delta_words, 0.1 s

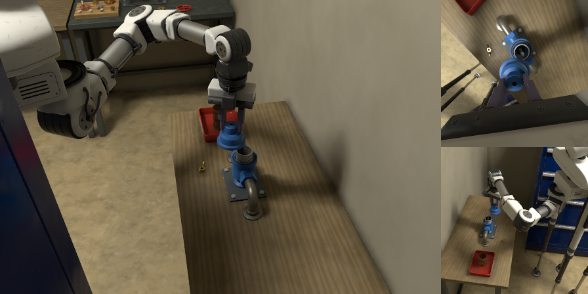R 19 624 853, -1 100 0, 97 1 -24, 36. Base. Camera 1662, -1 63 77, 100 1 0

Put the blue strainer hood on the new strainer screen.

R right 30 up 4 away 21 tipaway 0 close 36 B500500500
